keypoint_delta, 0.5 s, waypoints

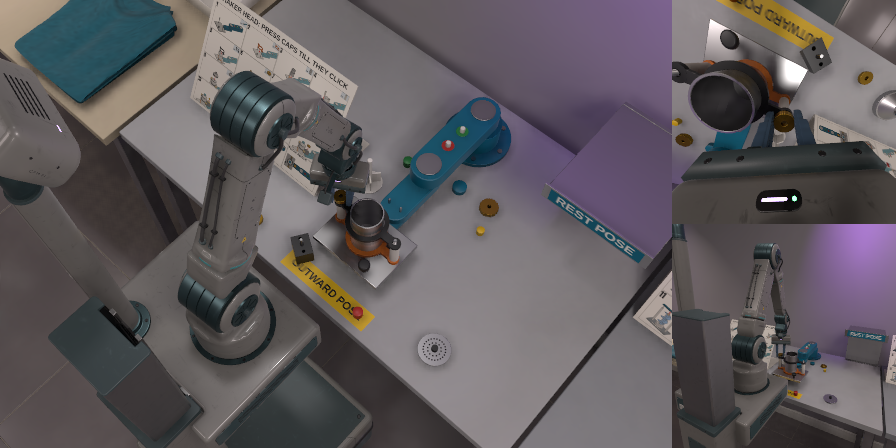R -27 1410 792, -1 100 -1, -98 0 22, 27. Base. Camera 1555, -2 89 46, 100 3 0

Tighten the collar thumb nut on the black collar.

R500500500473500506526500494 B500500500
